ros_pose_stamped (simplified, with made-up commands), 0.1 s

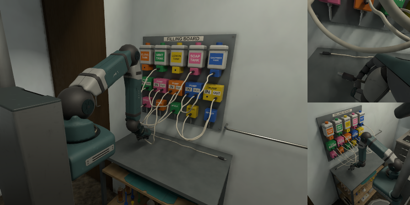R 552 88 50, 23 44 -87, 89 -46 -1, 0, tips 18 36 106, 19 54 108, 6 45 64. Base. Camera -251 -489 591, 82 50 -28, 53 -85 3
pose: {position: {x: 0.5518, y: 0.0876, z: 0.0498}, orientation: {x: -0.827, y: -0.500, z: -0.219, w: 0.136}}
gripper: {position: 0.0000}
thumb: {thumb_x: 0.0180, thumb_y: 0.0365, thumb_z: 0.1059}
index: {index_x: 0.0189, index_y: 0.0535, index_z: 0.1076}
middle: {middle_x: 0.0064, middle_y: 0.0453, middle_z: 0.0637}
base: {forward: 0.0000, left: 0.0000, turn_left: 0.000}

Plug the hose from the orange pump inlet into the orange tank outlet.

pose: {position: {x: 0.5516, y: 0.0878, z: 0.0499}, orientation: {x: -0.827, y: -0.500, z: -0.220, w: 0.136}}
thumb: {thumb_x: 0.0180, thumb_y: 0.0433, thumb_z: 0.1028}
index: {index_x: 0.0202, index_y: 0.0471, index_z: 0.1040}
middle: {middle_x: 0.0064, middle_y: 0.0452, middle_z: 0.0624}
base: {forward: -0.0001, left: 0.0000, turn_left: 0.001}
